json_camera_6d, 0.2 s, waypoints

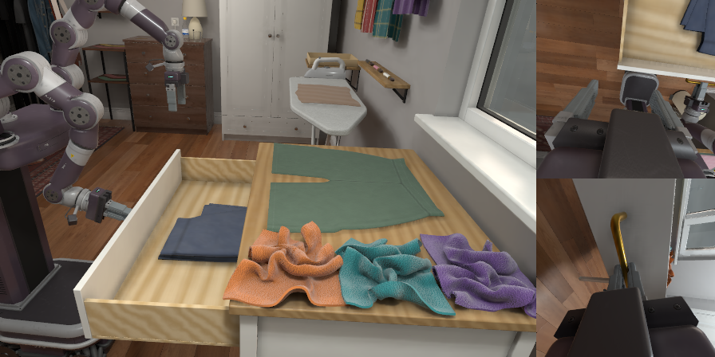R -430 114 1154, 94 34 9, 34 -84 -42, 12. L -336 -275 1378, -3 90 43, -10 43 -90, 94. Base. Camera 680, 3 -90 -43
{"right": {"position": [-0.430, 0.114, 1.154], "rotation": [0.069, -0.425, 0.903, 0.343, -0.839, -0.421], "gripper": 0.012}, "left": {"position": [-0.336, -0.275, 1.378], "rotation": [0.995, 0.073, -0.073, -0.097, 0.427, -0.899], "gripper": 0.094}, "base": [0.000, 0.000, 0.000]}

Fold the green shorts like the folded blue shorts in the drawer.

{"right": {"position": [-0.426, 0.115, 1.155], "rotation": [0.073, -0.443, 0.894, 0.341, -0.831, -0.439], "gripper": 0.000}, "left": {"position": [-0.336, -0.275, 1.379], "rotation": [0.995, 0.074, -0.072, -0.097, 0.427, -0.899], "gripper": 0.094}, "base": [0.005, 0.000, 0.000]}
